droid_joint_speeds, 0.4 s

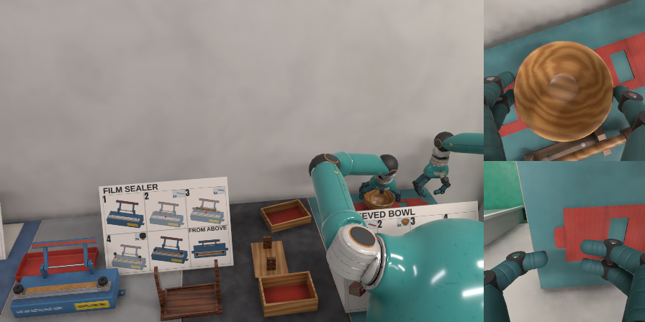R joints 111 48 -116 58 -54 65 109, 624 -252 53, -2 5 -100, -3 100 5, 34, tips 0 -26 129, 12 25 130, -12 25 130. L joints 110 28 -96 74 -102 54 -33, 617 -54 64, 41 -15 -90, -35 -94 0, 115, tips 0 68 145, 12 -66 146, -12 -63 147. Torso joints 443. Base. Camera -650 520 1094, 84 -4 -55, -6 -100 -3

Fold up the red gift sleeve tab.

[0.00, 0.00, 0.00, 0.00, 0.00, 0.00, 0.00, 0.73, 0.000, 0.000, 0.000, 0.000, 0.000, 0.000, 0.000, 0.000, 0.000, 0.06, 0.04, 0.04, 0.03, 0.05, 0.06, -0.03, 0.01, 0.000, 0.003, 0.000, 0.000, 0.001, 0.003, 0.000, 0.000, 0.000, 0.000, 0.000, 0.000, 0.000]
